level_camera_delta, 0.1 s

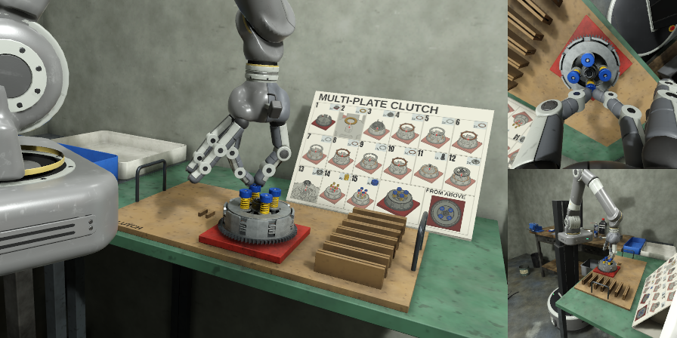R 18 229 835, 0 100 1, -98 0 -22, 0, tips 0 -13 176, 30 115 165, 0 10 178, -30 114 165. Camera 360, 2 25 97, 100 -7 0

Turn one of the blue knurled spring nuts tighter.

R499503501499552500500t500534480i500494504m500451464r500492505
